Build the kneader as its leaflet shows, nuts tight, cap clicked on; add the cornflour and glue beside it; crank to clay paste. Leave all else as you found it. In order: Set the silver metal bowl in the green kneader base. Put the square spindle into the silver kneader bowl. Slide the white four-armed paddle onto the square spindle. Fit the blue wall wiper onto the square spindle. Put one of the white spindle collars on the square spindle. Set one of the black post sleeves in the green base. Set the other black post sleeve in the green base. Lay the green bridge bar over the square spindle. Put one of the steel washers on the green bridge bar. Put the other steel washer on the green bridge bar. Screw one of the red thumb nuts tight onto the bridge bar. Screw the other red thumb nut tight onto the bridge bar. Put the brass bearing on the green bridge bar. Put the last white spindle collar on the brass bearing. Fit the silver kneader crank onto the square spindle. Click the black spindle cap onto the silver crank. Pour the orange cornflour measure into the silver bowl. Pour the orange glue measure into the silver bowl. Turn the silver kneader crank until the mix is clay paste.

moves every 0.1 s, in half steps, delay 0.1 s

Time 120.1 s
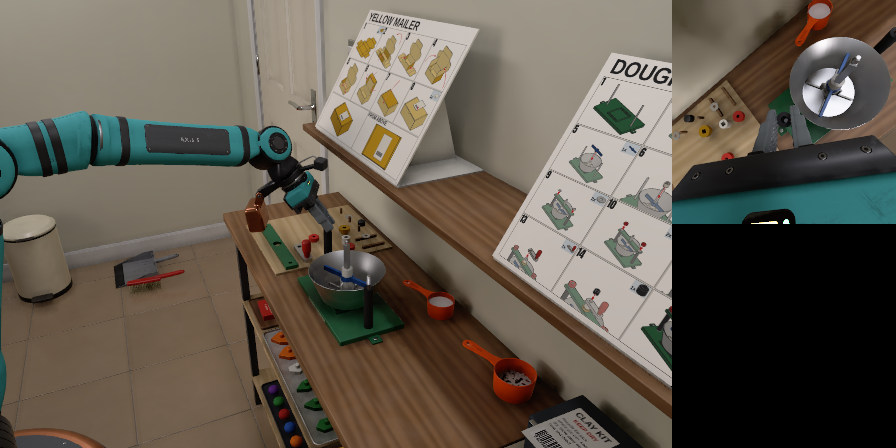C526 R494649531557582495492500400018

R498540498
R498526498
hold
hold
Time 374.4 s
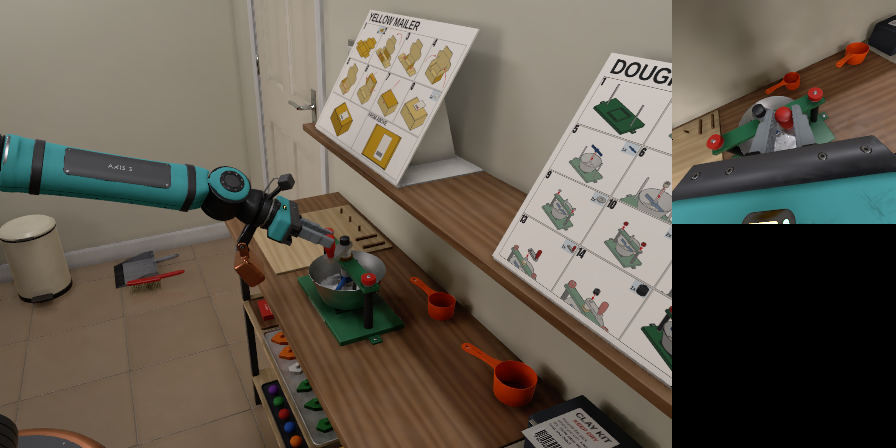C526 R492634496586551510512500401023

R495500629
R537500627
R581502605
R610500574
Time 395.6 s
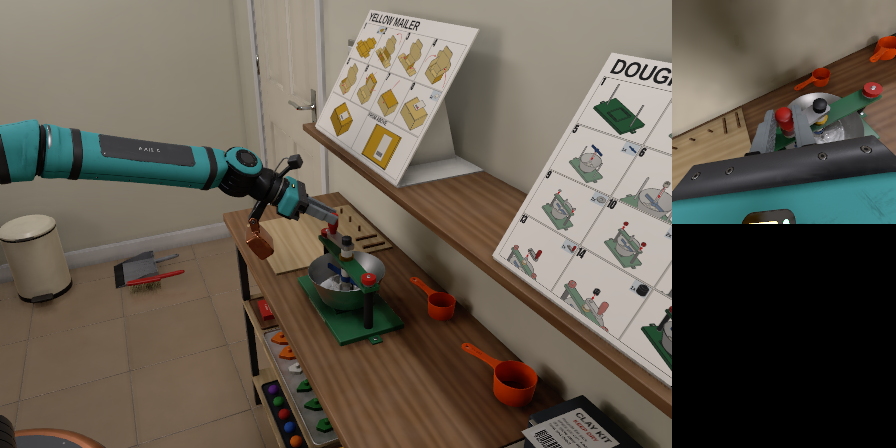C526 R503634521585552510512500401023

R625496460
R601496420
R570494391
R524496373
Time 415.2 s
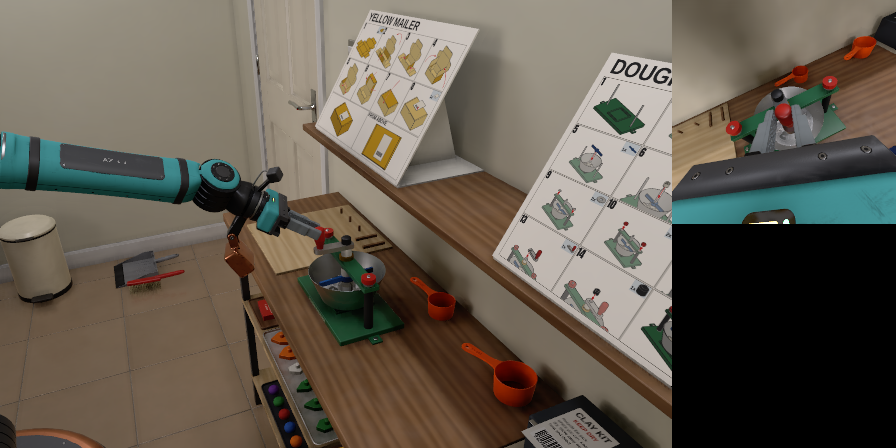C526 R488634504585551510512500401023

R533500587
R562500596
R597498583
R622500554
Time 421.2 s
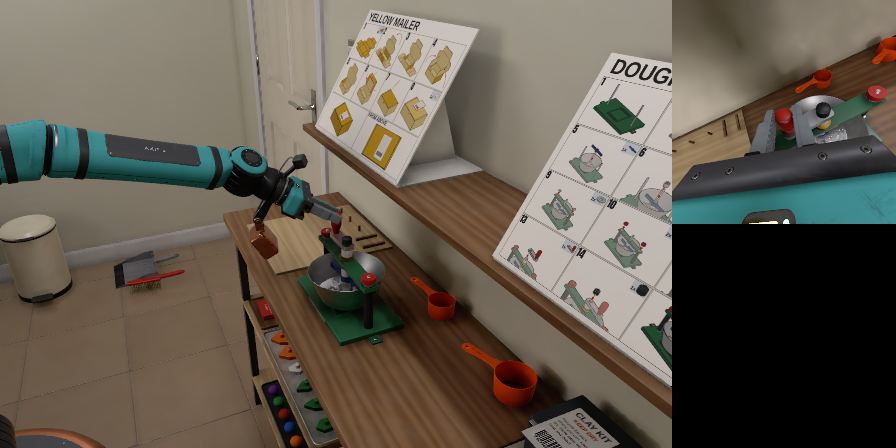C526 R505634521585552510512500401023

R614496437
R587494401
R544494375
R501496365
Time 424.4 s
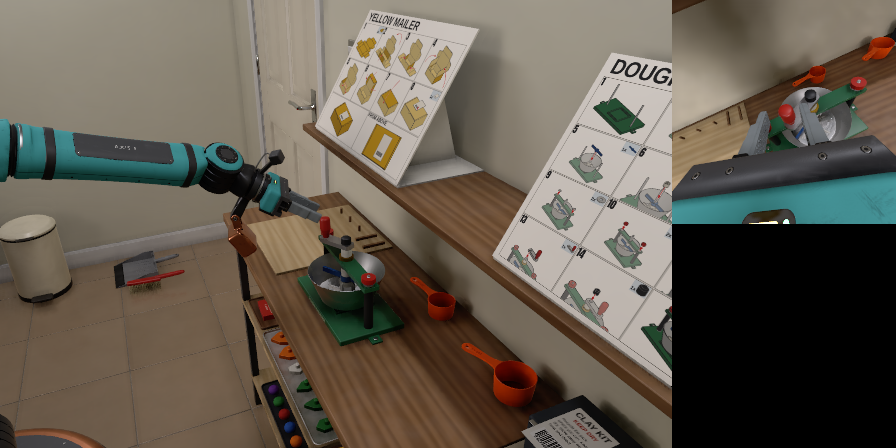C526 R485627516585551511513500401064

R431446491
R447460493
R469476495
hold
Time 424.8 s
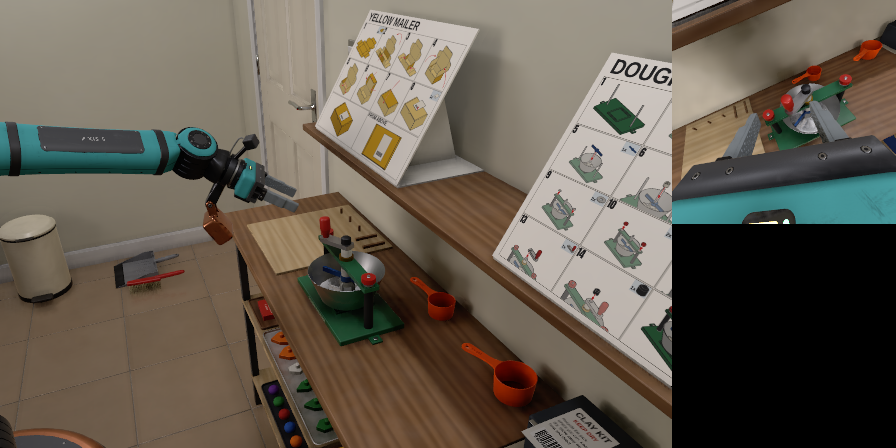C526 R475620515585551511513500401070

hold
R498498498
hold
hold
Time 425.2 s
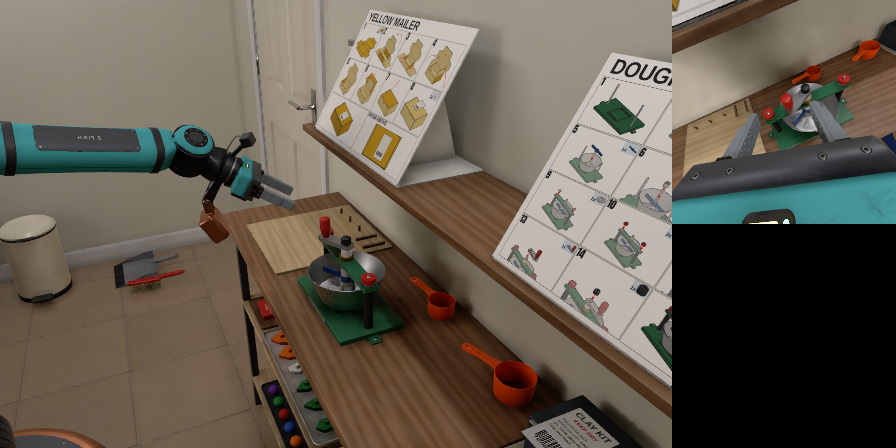C526 R475620515585551511513500401070

hold
hold
hold
hold
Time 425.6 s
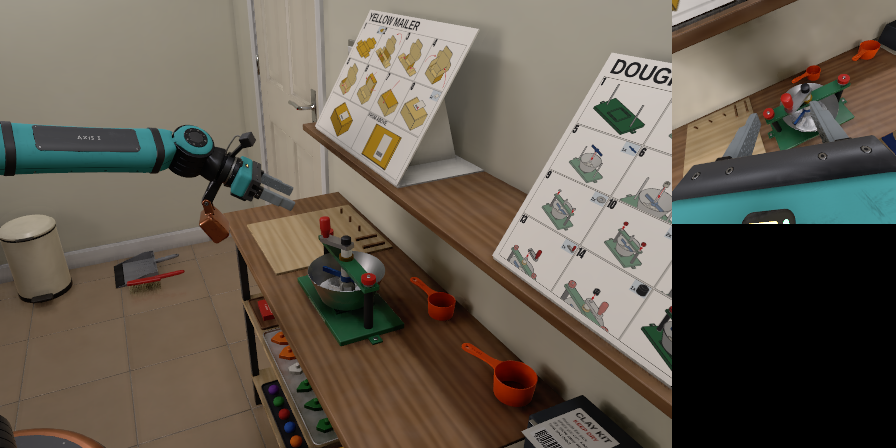C526 R474620515585551511513500401070

hold
hold
hold
hold
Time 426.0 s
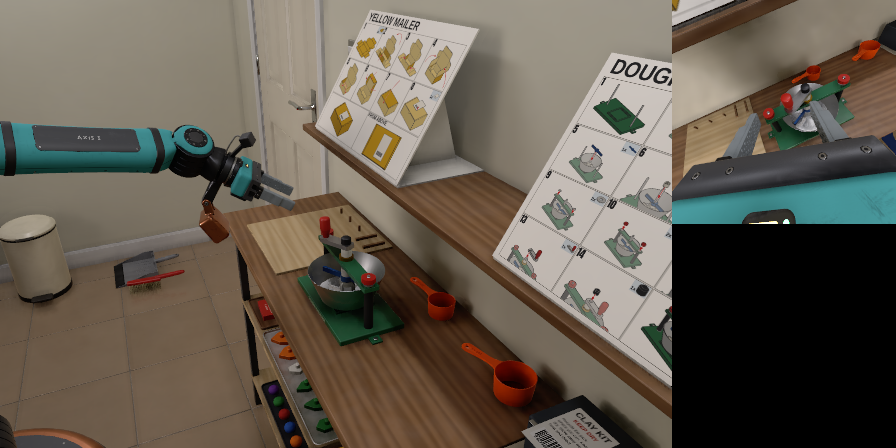C526 R474620515585551511513500401070

hold
hold
hold
hold
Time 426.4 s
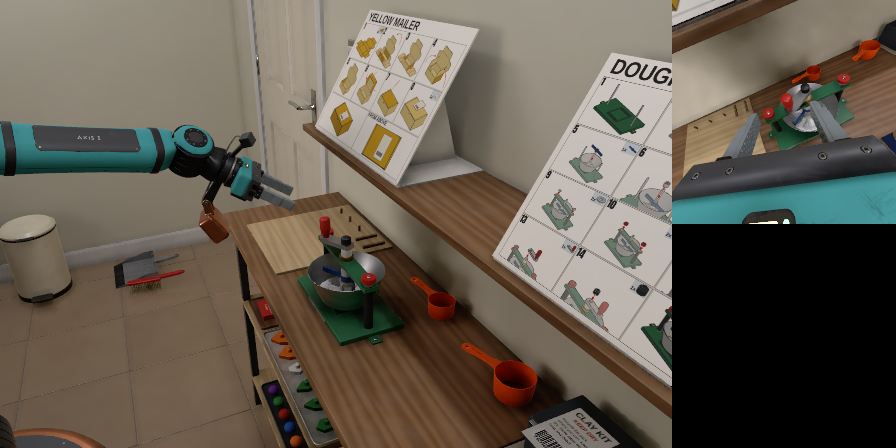C526 R474620515585551511513500401070

done
